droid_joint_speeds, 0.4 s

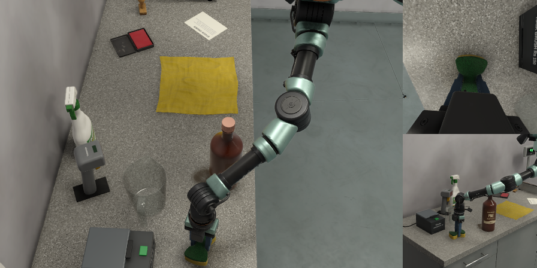R joints -18 75 105 46 92 67 141, 614 -52 21, 5 0 -100, 14 -99 1, 30. Torso joints 743. Camera 1073 179 1217, -54 -27 -80, -45 89 0

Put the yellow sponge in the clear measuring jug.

[-0.01, 0.04, 0.00, 0.08, 0.00, 0.03, -0.06, 0.67, 0.000]
